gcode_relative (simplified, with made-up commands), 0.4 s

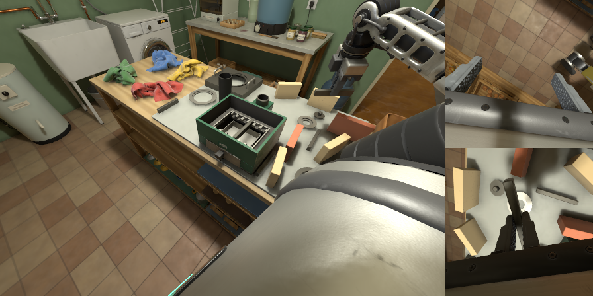R 253 -647 188, 1 -19 -98, -66 73 -16, 12. L 406 238 290, 26 0 -97, -84 -50 -23, 110. Base. Head -38 50. Camera 100 -48 473, 50 -40 -77, -62 -78 0

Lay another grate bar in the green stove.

T1 G91 G1 X28.8 Y86.2 Z-2.5 A3.4 B2.6 C18.7 S0.0
